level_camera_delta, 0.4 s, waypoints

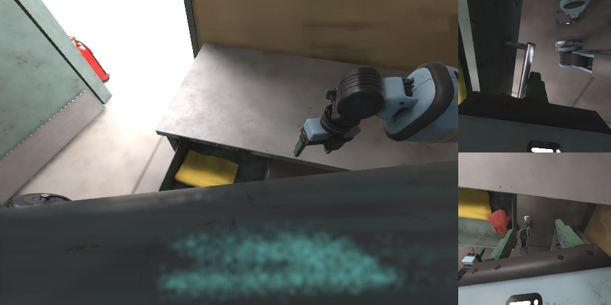R 240 436 256, 1 100 1, 99 -1 11, 81. L -105 682 37, 4 98 18, -23 19 -96, 0. Base. Camera 1380, 0 87 50, 100 0 0

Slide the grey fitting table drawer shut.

R500500501500500500500 L520501585519500496500 B500500500
